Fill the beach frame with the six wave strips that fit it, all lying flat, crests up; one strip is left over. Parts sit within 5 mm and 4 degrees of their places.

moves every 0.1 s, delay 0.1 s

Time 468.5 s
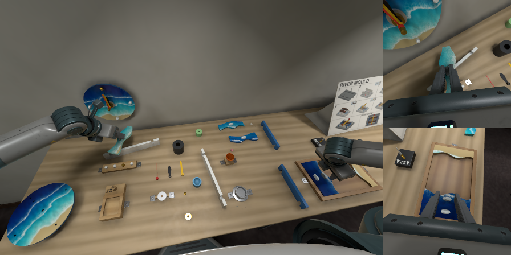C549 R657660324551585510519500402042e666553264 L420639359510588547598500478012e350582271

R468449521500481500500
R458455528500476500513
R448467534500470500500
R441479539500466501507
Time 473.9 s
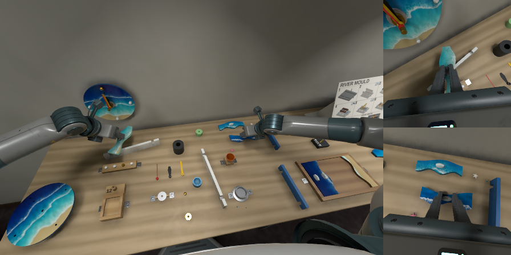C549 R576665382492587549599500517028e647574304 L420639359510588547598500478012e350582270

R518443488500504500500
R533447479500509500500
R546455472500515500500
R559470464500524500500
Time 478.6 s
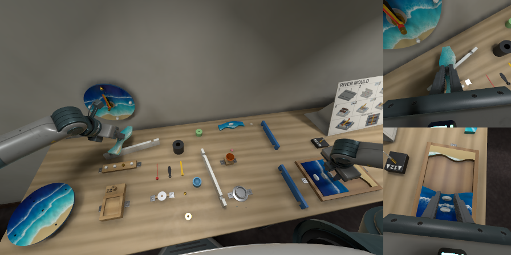C549 R666667324548587508517500401038e666553263 L420639359510588547598500478012e350582271

R500494499
R499489499
R496480501500499500500
R492469504500497500504
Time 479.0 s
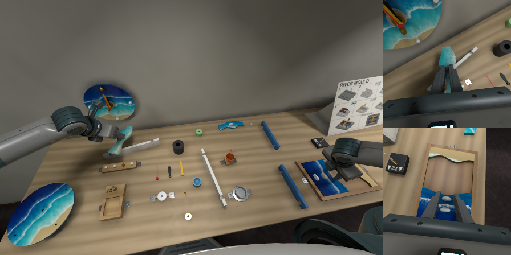C549 R666665324548587508516500401038e666553262 L420639359510588547598500478012e350582271

R486456510500494500500
R479448515500490499515
R469447523500486499500
R460453530501481499513
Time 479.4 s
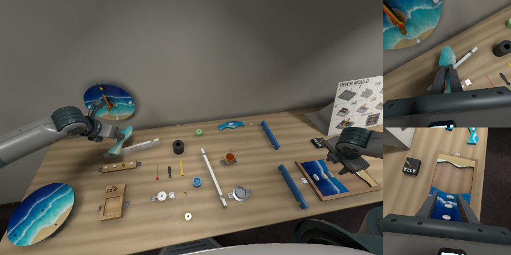C549 R661651328548587512524500403055e667549258 L420639360510588547598500478012e350582271

R450466537501477499500
R443479543501474499506
R437490547500471499500
R434497549501469499500
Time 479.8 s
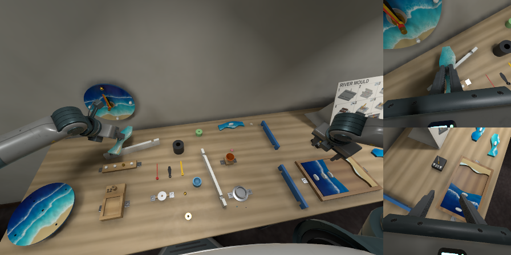C549 R644641341544586525549500413074e666550262 L420639360510588547598500478012e350582271

R432500549501468499500
R431501549502468499500e484519548
R430501549502469499500
R430501549502469500500
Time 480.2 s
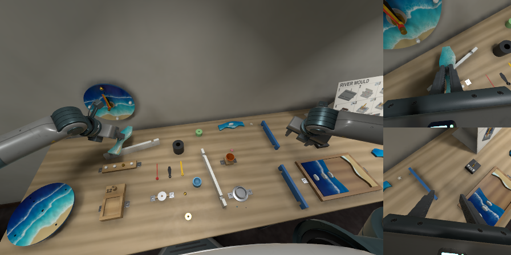C549 R622641358533586539577500436074e662557277 L420639359510588547598500478012e350582271

R430501549501468500500
R430502548501468500500
R430502548502468500500
R430502547502469500500e473510544
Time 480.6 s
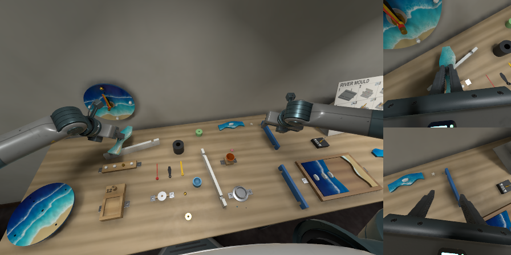C549 R599642375517585549595500468074e656562292 L420639359510588547598500478012e350582270

R431506545502470500500
R434512543502472500500
R443519537502476501500
R453523530502481501500
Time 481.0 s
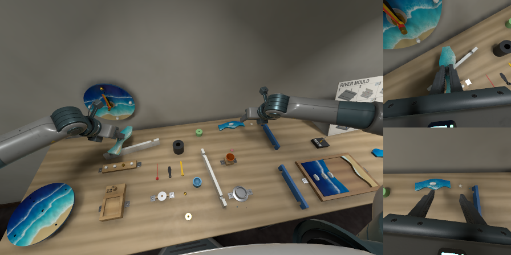C549 R576645390500584554600499502074e647566306 L420639359510588547598500478012e350582270

R467522521501487501500
R478518513501492500500
R489511506
hold
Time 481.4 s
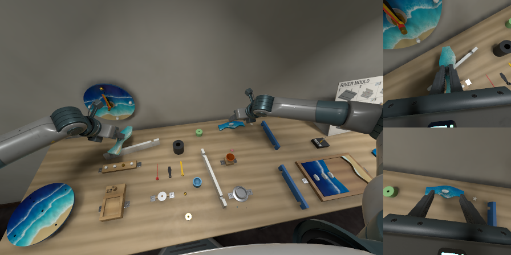C549 R565652398491584554599500517074e639571314 L420639359510588547598500478012e350582270

hold
hold
R500499499
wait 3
R501499499
hold
hold
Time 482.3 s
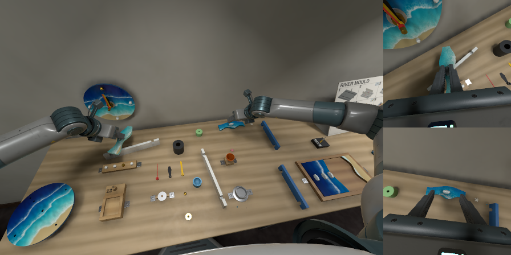C549 R565653398491584554598500517074e638572315 L420639359510588547598500478012e350582270

R500502502500499500497
R499506505500499501488
R497513511e490504509
R496519516500499500491
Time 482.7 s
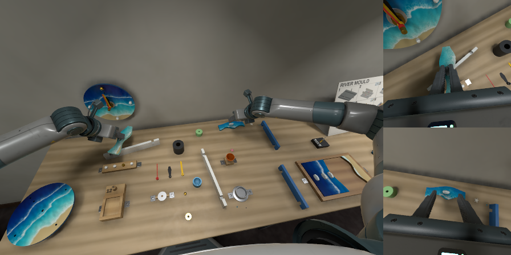C549 R565654399490584554598500518062e638573315 L420639359510588547598500478012e350582270

R496525519
R496528519
R497526514
R498521509
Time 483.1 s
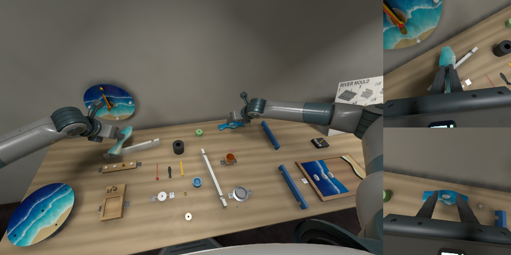C549 R564662405490584553598500519053e633576319 L420639359510588547598500478012e350582270

R499514504500500501500
R499509501500500501497
R500505499
hold
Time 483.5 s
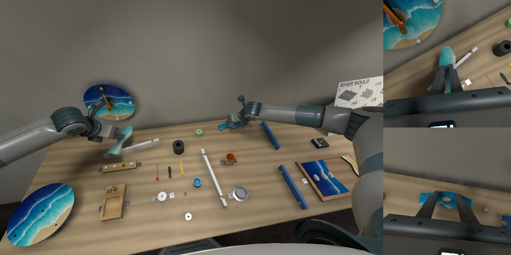C549 R563668407489584553598501519050e630579320 L420639359510588547598500478012e350582270

hold
hold
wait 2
R500498499500500500460
R500498499500500500460
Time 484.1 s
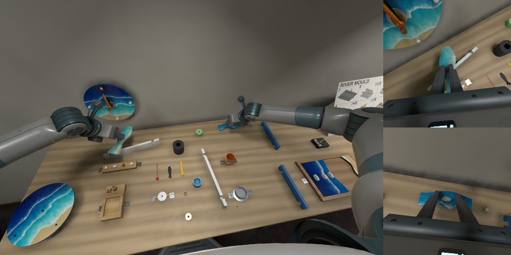C549 R563669408489584553598501519049e630580320 L420639359510588547598500478012e350582270

R500498499500500500465
hold
hold
R500499499
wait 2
R500493499
R500487499
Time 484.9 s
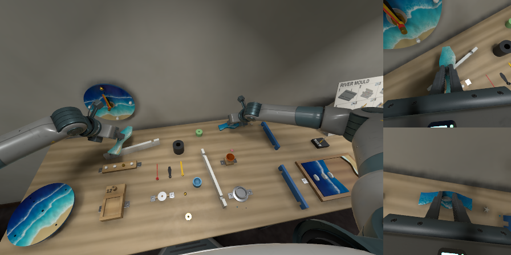C549 R563669408489584553598501519028e630580320 L420639359510588547598500478012e350582270

R499474499501500499500e503485503
R497464498e504481503
R490452496500499499500
R483446493500498499500
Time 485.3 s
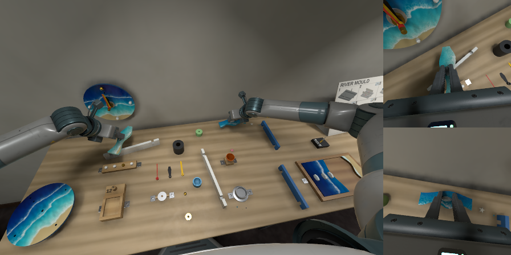C549 R562660407490584554598500519028e632576320 L420639359510588547598500478012e350582270

R469447488500495499500
R456453484500492500500
R442465480500487500500e483488518
R433476477499482500500e476491522
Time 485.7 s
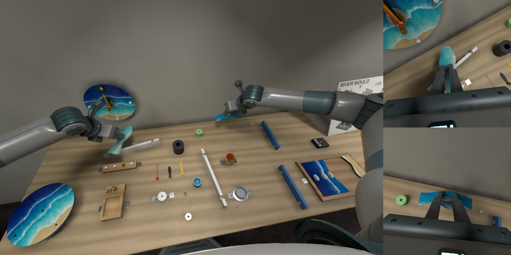C549 R552644404487584553597499525028e631569322 L420639359510588547598500478012e350582270

R426486474500478500500e470497524
R423493472500475500500e468499524
R421497471500473500500
R420499471500472500500
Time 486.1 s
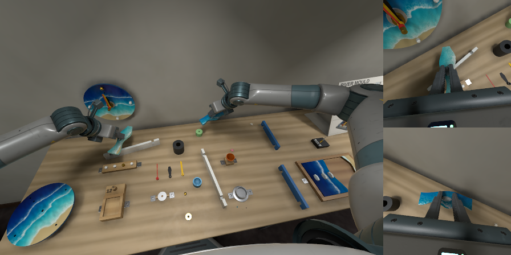C549 R527639396475584548588499548028e623567330 L420639359510588547598500478012e350582270

R421500470499472500500e457502525
R421499470499472501500e453500525
R421499470500473501500e451499524
R421498470500473501500
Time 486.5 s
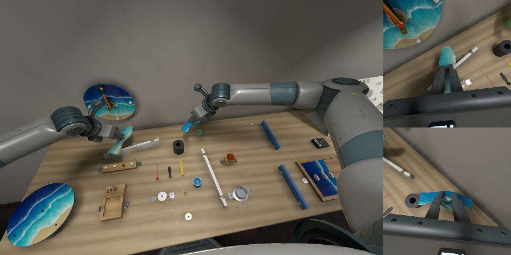C549 R500639386461584537567499574028e610568338 L420639359510588547598500478012e350582270

R422499470500473500500
R424499470500473500500
R430499472500475501500e443499516
R439498475500478501500
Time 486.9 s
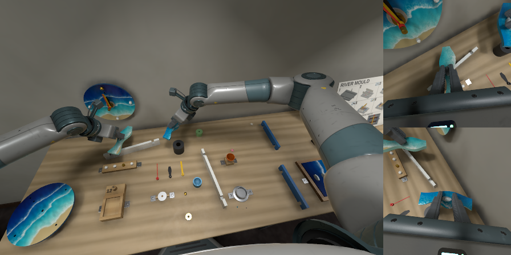C549 R474640377452585523541499591028e592568345 L420639359510588547598500478012e350582270

R454498481500483501500
R469498486500488500500
R484499492
hold
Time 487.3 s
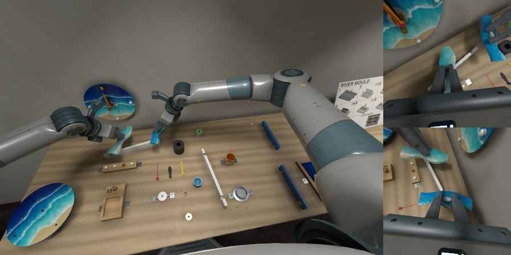C549 R459640371448585513523500597028e578567349 L420639359511588547598500478012e351582270

hold
hold
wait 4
R503499499
hold
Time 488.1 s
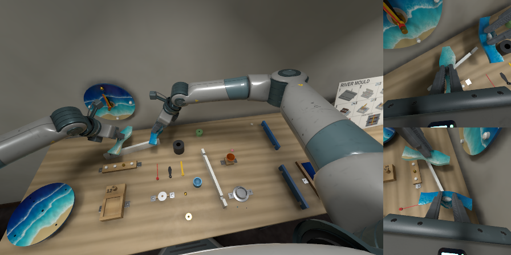C549 R458640371448585512522500598028e576567349 L420639359511588547598500478012e350582270

hold
hold
hold
B499498500
B498493501
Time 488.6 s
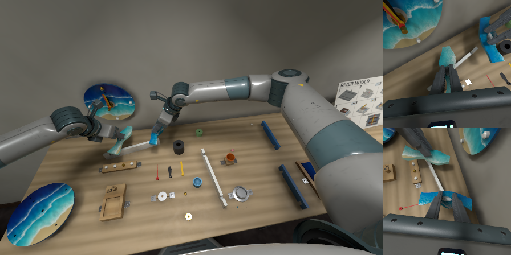C549 R458640371448585512522500598028e576567349 L420639359510588547598500478012e350582270

L502498499 B496486503
R503498499501500501500 B493478505
B490470507
B488464508
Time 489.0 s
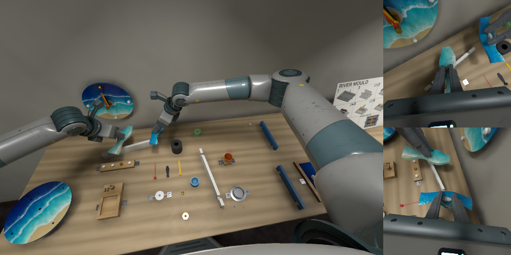C549 R459640371448585512522500598028e578567348 L421639359511588547598500478012e352582270

B486458509
R501498498 B485452510
B484447512
B482443513
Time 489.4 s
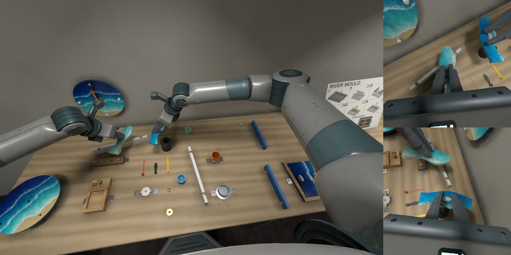C549 R459640371448584513522499598028e577568349 L421639359511587547598500478012e351582270

B481439513
B480436514
B480434514
B479433514
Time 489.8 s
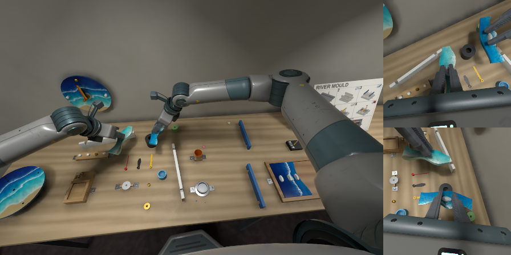C549 R458639371448584513522499598028e577567349 L421639359511588547598500478012e351582270

B479433514
B479434515
B480436514
B481438514
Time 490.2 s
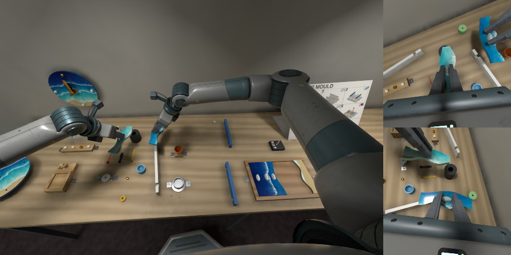C549 R458639371447584513522499598028e576567349 L420639359510588547598500478012e350582270

B482441513
B483445512
B484450511
R500499499 B486456510
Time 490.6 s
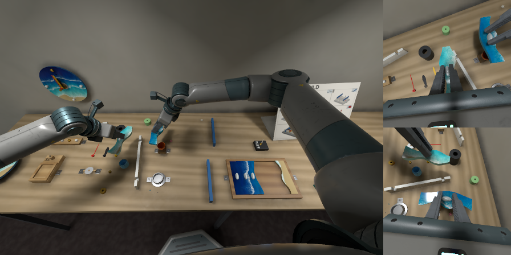C549 R458639371447584513522499598028e576568349 L420639359510588547598500478012e350582270

B487462508
B489468507
B492474506
B495482504
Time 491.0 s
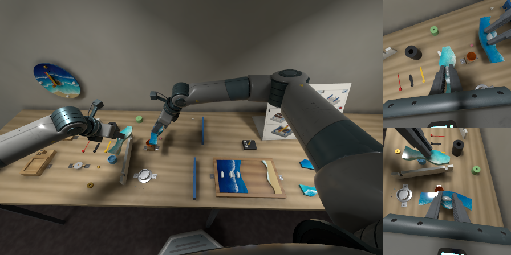C549 R458639371447584513522499598028e576568349 L420639359510588547598500478012e350582270

B497490502
B498496501
B497495501
B494489503
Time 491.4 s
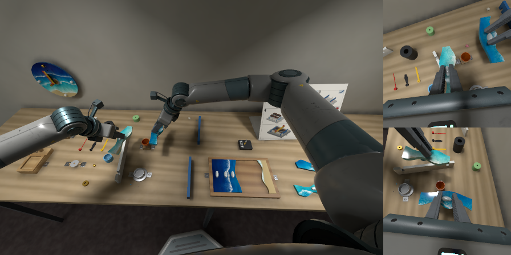C549 R458640371447584513522499598028e576568349 L420639359510588547598500478012e350582270

R502498498500500500500 B490482505
B485475506
B482468507
B479462509
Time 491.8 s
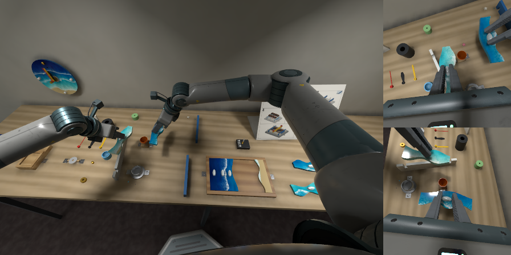C549 R459640370448585512522499598028e578567348 L421639359511588547598500478012e352582270

B476457511
B473452512
B471448513
B470445514
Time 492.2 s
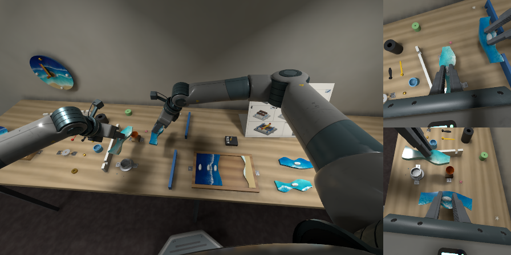C549 R458640370448584512522499598028e577567349 L421639359511588547598500478012e351582270

B468443514
B467440514
B466439515
B466439515
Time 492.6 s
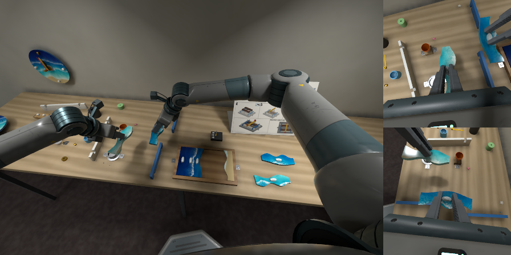C549 R458640371448584512522499598028e577567349 L421639359511588547598500478012e351582270

B467440515
B468441515
B468443514
B470446513
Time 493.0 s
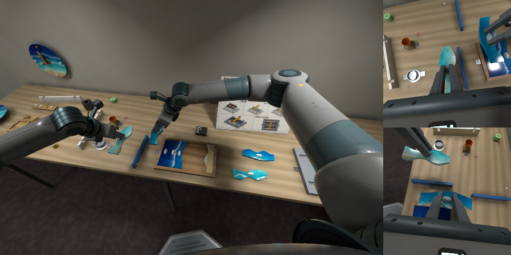C549 R458639371448584512522499598028e576568349 L420639359510587547598500478012e350582270

B472450512
B474454512
B477459510
R500499499 B481465509
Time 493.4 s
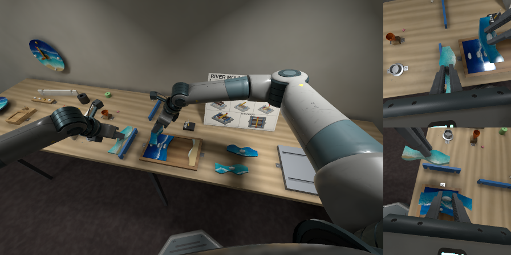C549 R458640371448584512522499598028e575568349 L420639359510588547598500478012e350582270

B484471507
B487477506
B491484504
B495491502
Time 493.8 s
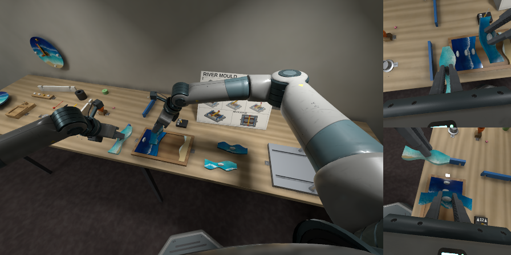C549 R458640371448584512522499598028e575568349 L420639359510588547598500478012e350582270

hold
hold
hold
hold
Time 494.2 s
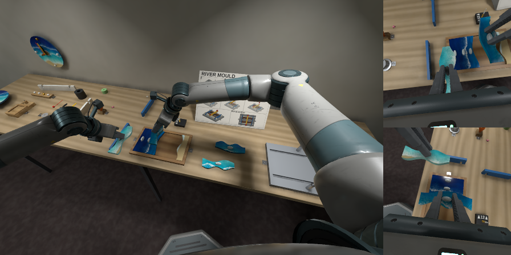C549 R458640371448584512522499598028e576568349 L420639359510588547598500478012e350582270

hold
hold
hold
hold
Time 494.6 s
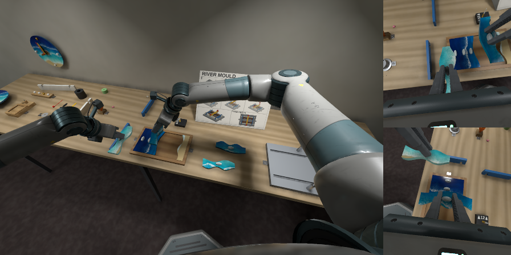C549 R458640371448584512522499598028e576567349 L420639359510588547598500478012e350582270

hold
R502504499
R504510499
R506521499
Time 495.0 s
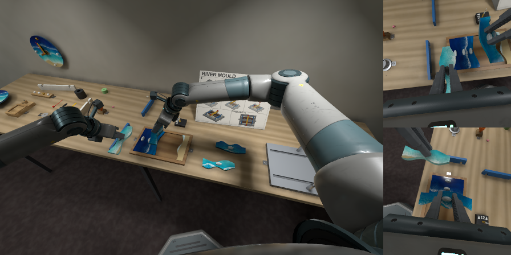C549 R458640371448584512522499598028e576568349 L420639359511588547598500478012e350582270

R507531499
R508540498500501501500
R508543498
R506538498
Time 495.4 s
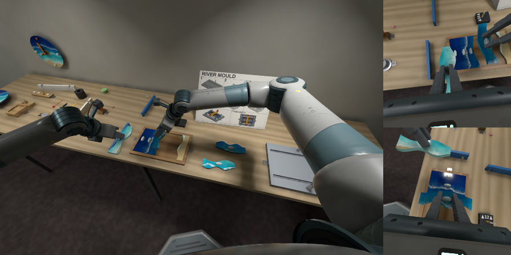C549 R460649371448584512522500598028e577574348 L420639359510588547598500478012e350582270

R504530499e497517496
R503521499500500500500
R502513499
hold
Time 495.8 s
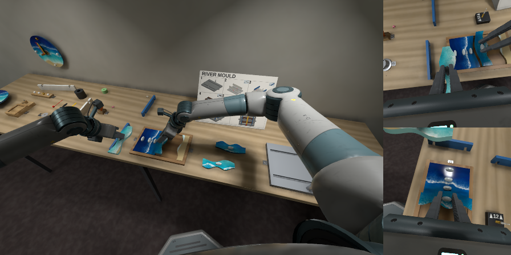C549 R461661371447584513523500597028e577580346 L420639359510588547598500478012e350582270

R501502499
hold
R501499499
hold
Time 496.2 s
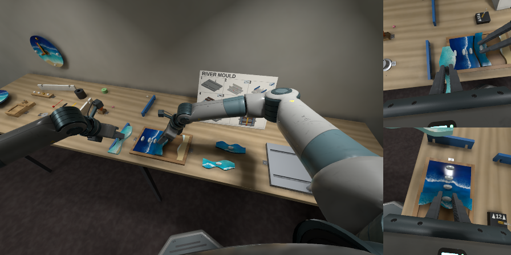C549 R461663371447584512523500597028e577581346 L420639359510588547598500478012e350582270

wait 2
R501500499
R501502499
R500504499
R500506499
R499507499
